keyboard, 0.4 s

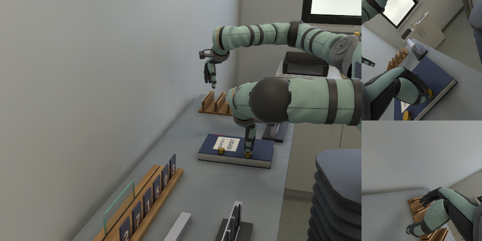R 109 416 1487, 0 100 0, -23 0 97, 55, tips 12 5 105, 18 73 106, 3 73 106. L 202 518 1143, -1 100 -1, -27 -1 -96, 7, tips 12 -30 105, 18 -49 106, 3 -49 105. Base. Camera 571, 0 35 94, 100 -1 0

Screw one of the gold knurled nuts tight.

R> w1 x1 L> d1 f2 q31
